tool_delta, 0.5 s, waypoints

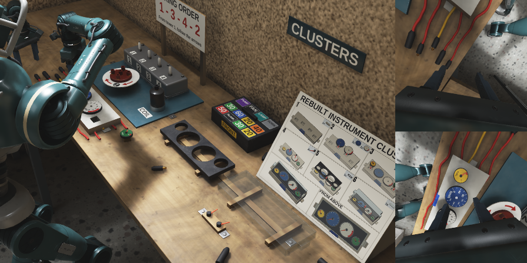R -444 930 1565, 0 100 1, 27 -1 96, 56. L -659 938 1673, 0 100 -1, -58 -1 -81, 69. Base. Camera 1049, 0 61 79, 100 0 0

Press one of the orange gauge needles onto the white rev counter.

R499499500500500500500 L501501499500500500500 B475465393
